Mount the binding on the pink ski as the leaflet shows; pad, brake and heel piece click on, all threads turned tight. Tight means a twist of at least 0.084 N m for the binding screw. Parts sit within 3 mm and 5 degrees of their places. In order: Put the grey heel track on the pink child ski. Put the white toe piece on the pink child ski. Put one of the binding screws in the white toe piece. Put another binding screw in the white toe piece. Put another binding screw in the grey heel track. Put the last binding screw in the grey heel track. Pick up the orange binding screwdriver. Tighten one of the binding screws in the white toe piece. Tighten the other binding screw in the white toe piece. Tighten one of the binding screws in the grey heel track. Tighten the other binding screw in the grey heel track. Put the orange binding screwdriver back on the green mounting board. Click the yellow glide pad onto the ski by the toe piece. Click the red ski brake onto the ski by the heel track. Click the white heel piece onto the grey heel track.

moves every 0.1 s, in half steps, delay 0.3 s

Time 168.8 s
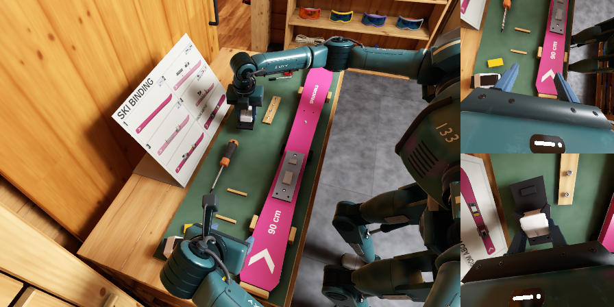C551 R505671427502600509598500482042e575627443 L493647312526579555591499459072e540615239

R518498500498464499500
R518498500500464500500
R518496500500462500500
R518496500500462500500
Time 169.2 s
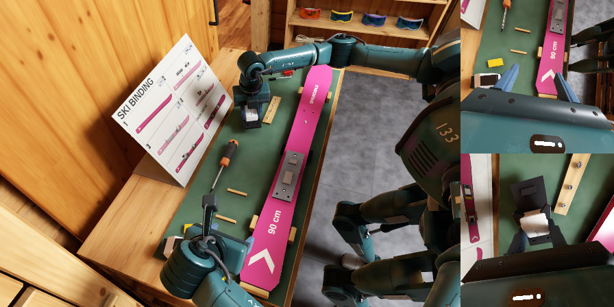C551 R509671428500600510599499510042e578628448 L493647312526579555591499459072e540615239

R518496500500462500500
R520496501500462500500
R518496500498464499500
R518498500498464499500
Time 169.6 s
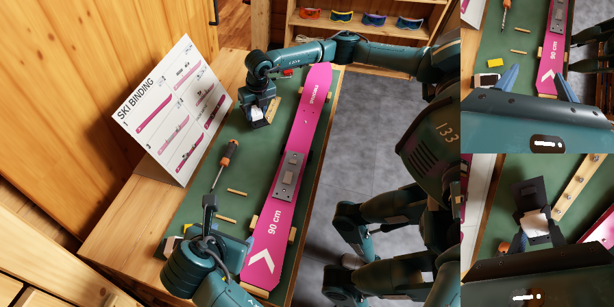C551 R512670428497600509593500538042e582628452 L493647312526579555591499459072e540615239

R518498500500464500500
R519496498500462500500
R519496498500462500500
R518496500500462500500
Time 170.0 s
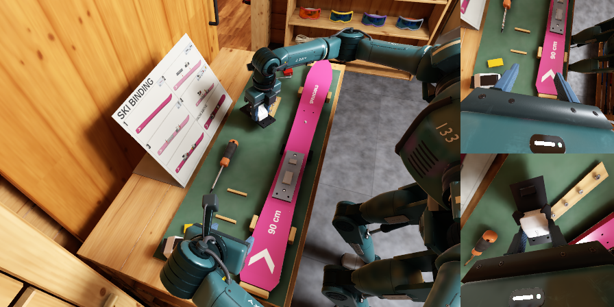C551 R516670428494600507578500562042e586628456 L493647312526579555591499459072e540615239

R518496500500464500500
R518496500500464500500
R519496498500462500500
R519496498498462499500
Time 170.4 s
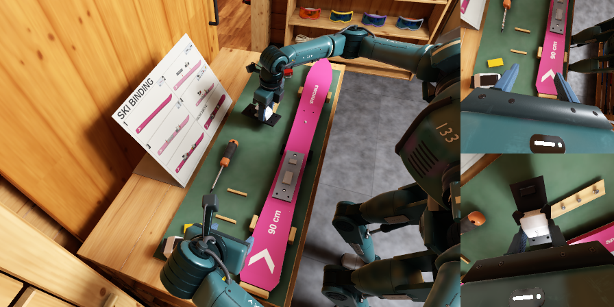C551 R520669428492600506557500582042e590628459 L493647312526579555591499459072e540615239

R521496499498464499500
R521498499500462500500
R521498499500462500500
R522496500500464500500
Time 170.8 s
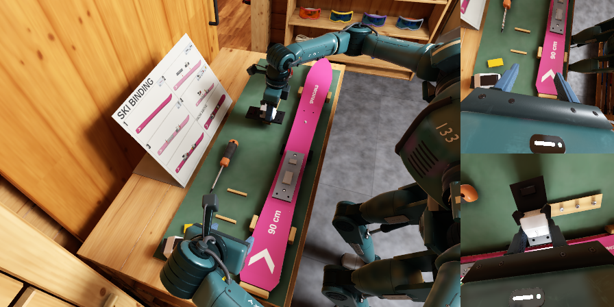C551 R524668427491600503532500595042e594627462 L493647312526579555591499459072e540615239

R522494500500464500500
R523496498500464500500
R523496498498462499500
R525496499498462499500
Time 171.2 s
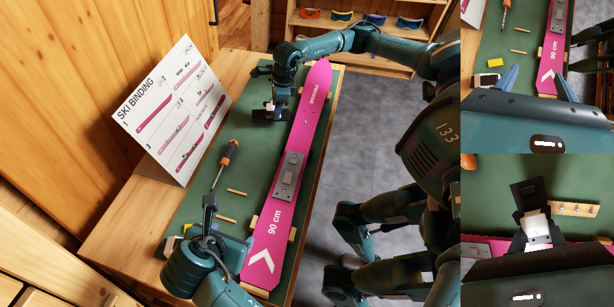C551 R529668427490600500504500600042e598627465 L493647312526579555591499459072e540615239

R527496500500462500500
R527498500500462500500
R527496500500464500500
R528496498500464500500
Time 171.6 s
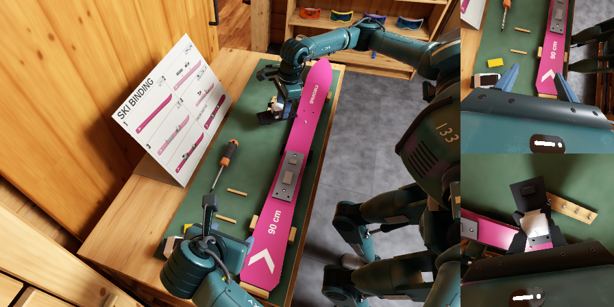C551 R534667427491600497476501597042e602627467 L493647312526579555591499459072e540615239

R530496499500462500500
R529496501498464499500
R530494499498464499500
R530494499500462500500
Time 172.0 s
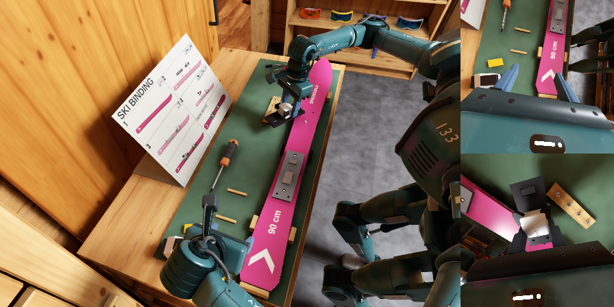C551 R540666427491599495450500586042e607626470 L493647312526579555591499459072e540615239

R531496500500462500500
R531498500500462500500
R530500499500462500500
R529502501501466498500
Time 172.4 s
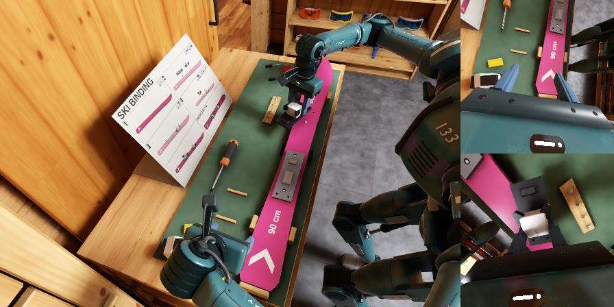C551 R547666427493599492428500569042e612626472 L493647312526579555591499459072e540615239

R522510500501472498500
R516518499500480500500
R509514500
hold
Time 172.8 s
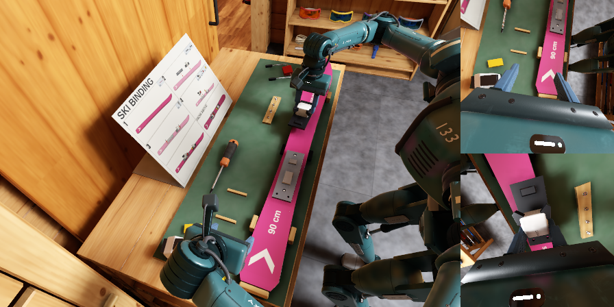C551 R553666427496600491411500546042e616626473 L493647312526579555591499459072e540615239

R500500500
hold
hold
R500510500500498500500
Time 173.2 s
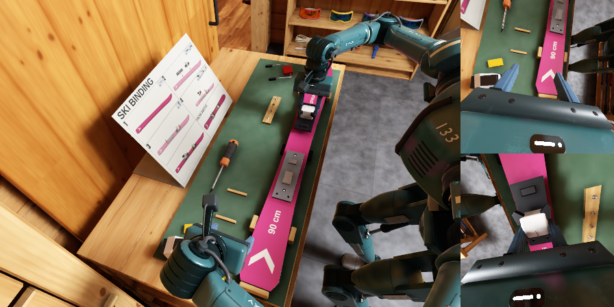C551 R555668427496600491408500538042e618627474 L493647312526579555591499459072e540615239

R499520502
R501522503
R499518502
R500510500
hold
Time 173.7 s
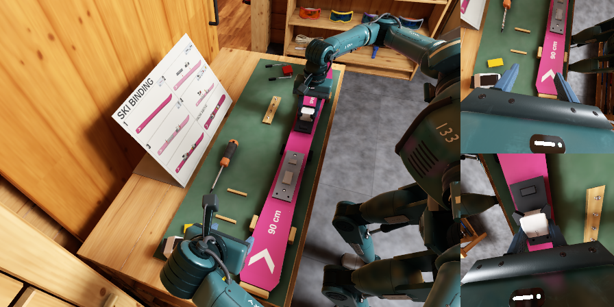C551 R555671427497600491407500538042e619628474 L493647312526579555591499459072e540615239

hold
R500504500501500498519
hold
hold
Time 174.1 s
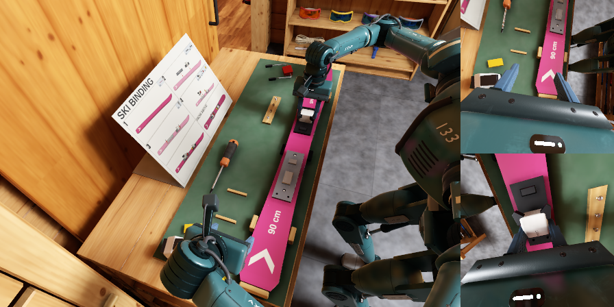C551 R555673427496599491407500538042e619628474 L493647312526579555591499459072e540615239

R500500500503500499500
hold
hold
hold
